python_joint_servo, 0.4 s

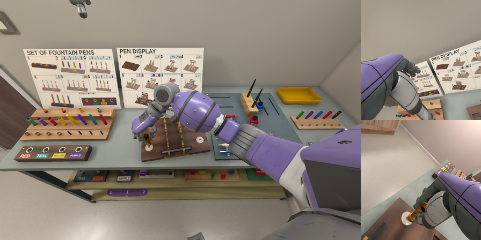R joints 49 20 -41 87 65 -79 -51, 445 -16 92, 1 -1 -100, 2 100 -1, 8, tips 15 33 124, 24 55 126, 6 58 125, -10 42 56. L joints 109 11 -53 71 50 -105 45, 574 32 505, 0 0 -100, -100 0 0, 96, tips 15 12 123, 21 -106 124, 4 -106 125, -13 -107 122. Torso joints 518. Base. Head -21 50. Camera 100 -28 590, 60 -23 -77, -36 -93 0
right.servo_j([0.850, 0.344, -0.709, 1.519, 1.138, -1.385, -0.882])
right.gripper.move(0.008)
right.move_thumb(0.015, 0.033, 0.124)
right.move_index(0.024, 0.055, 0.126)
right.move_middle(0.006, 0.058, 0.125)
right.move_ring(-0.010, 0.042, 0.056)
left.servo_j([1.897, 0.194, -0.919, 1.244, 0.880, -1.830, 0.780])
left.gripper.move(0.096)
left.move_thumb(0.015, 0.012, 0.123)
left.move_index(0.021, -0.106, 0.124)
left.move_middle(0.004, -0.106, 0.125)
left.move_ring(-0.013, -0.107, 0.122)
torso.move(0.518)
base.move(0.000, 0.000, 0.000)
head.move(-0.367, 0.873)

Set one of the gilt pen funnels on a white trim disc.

right.servo_j([0.829, 0.336, -0.696, 1.476, 1.170, -1.359, -0.927])
right.gripper.move(0.000)
right.move_thumb(0.017, 0.045, 0.121)
right.move_index(0.022, 0.049, 0.124)
right.move_middle(0.006, 0.053, 0.123)
head.move(-0.366, 0.871)
